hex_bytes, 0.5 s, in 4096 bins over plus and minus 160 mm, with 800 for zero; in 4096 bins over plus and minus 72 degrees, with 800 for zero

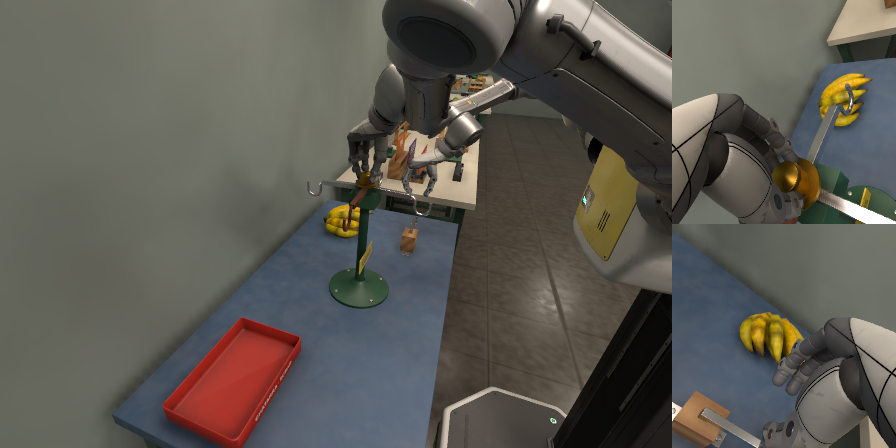R 281 426 1015, 0 100 0, -93 0 37, 36, tips 14 25 134, 26 77 135, 7 77 135, -10 43 71. L 82 276 749, 0 100 0, 48 -1 -88, 25, tips 15 -30 134, 27 -71 136, 7 -71 135, -11 -46 61. Base. Camera 616, 1 48 88, 100 -3 0

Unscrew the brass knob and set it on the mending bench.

7F97FC801800800800A728008008008008008008008008008008008008087FA7FD804800176E70800800800800800800800800800800800800800800800
